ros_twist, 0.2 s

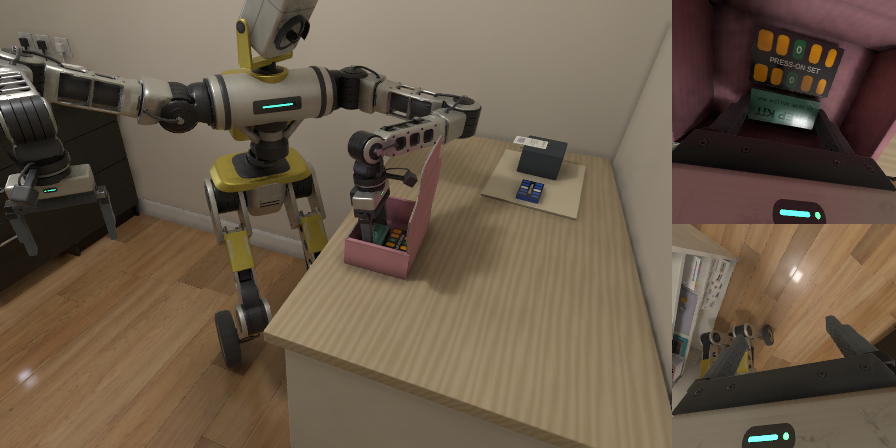R 376 -444 153, 0 0 -100, 0 -100 0, 110. L 389 134 22, 12 12 -98, 70 -72 0, 87. Base. Camera 1097 -290 600, -75 34 -56, 40 92 2

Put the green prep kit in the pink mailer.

right_twist: {linear: {x: 0.000, y: 0.000, z: 0.000}, angular: {x: 0.00, y: 0.00, z: 0.00}}
right_gripper: {position: 0.110}
left_twist: {linear: {x: 0.000, y: 0.001, z: -0.011}, angular: {x: 0.00, y: 0.00, z: 0.00}}
left_gripper: {position: 0.077}
cmd_vel: {linear: {x: 0.000, y: 0.000}, angular: {z: 0.00}}
